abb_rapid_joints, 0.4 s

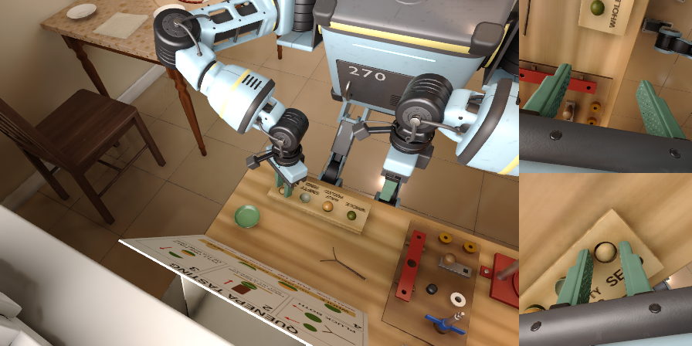R joints 129 34 -120 125 78 -68 122, 401 -150 32, 8 -5 -100, -50 -87 0, 29. L joints 124 31 -86 124 98 -92 4, 376 90 176, -1 0 -100, -100 0 1, 70. Torso joints 384. Base. Camera 828 74 743, -50 -34 -80, -47 88 -8
T_ROB_R: MoveAbsJ [128.9,34.1,-120.2,124.9,78.1,-68.0,122.0], vmax, fine, tool0;
T_ROB_R: g_MoveTo 29.2;
T_ROB_L: MoveAbsJ [124.3,31.0,-86.5,124.3,98.1,-92.4,3.8], vmax, fine, tool0;
T_ROB_L: g_MoveTo 70.3;
Set_torso [383.9];
Set_base [0.0,0.0,0.0];

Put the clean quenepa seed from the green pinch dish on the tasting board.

T_ROB_R: MoveAbsJ [129.6,34.4,-119.6,125.3,79.1,-68.6,121.7], vmax, fine, tool0;
T_ROB_L: MoveAbsJ [124.2,31.0,-86.6,124.3,98.0,-92.4,3.7], vmax, fine, tool0;
Set_base [-0.1,0.0,0.0];
